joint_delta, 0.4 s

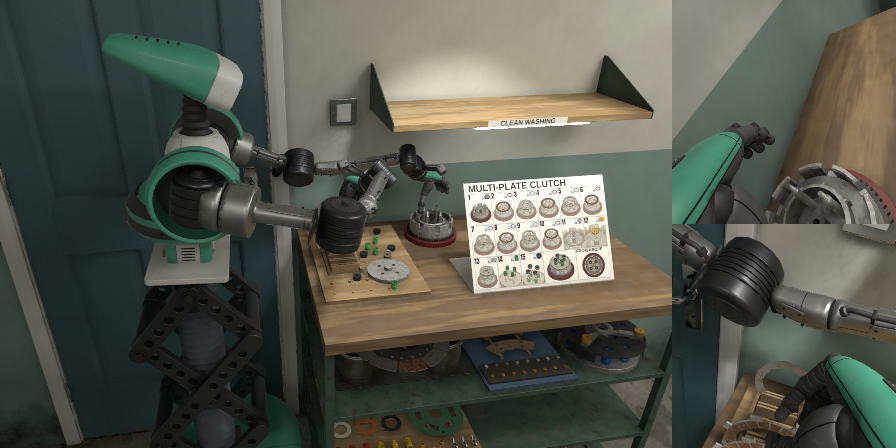R joints 82 17 -86 83 123 -55 -28, 384 148 177, -41 19 -89, 7 98 18, 3, tips 15 34 125, 16 60 125, 6 43 74, -10 40 66, -21 39 60. L joints 61 16 -38 57 4 -77 61, 708 251 120, 13 4 -99, -77 -63 -12, 96, tips 15 30 113, 21 -123 113, 4 -123 114, -13 -124 110, -29 -118 91. Torso joints 314. Base. Camera 143 -1204 801, 15 88 -44, 99 -17 0

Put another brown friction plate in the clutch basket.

R476499494495486514488501t499501500i500500500m500500500r500500500l500500500 Lt500500500i500499500m500500500r500500500l500498498 B500500500
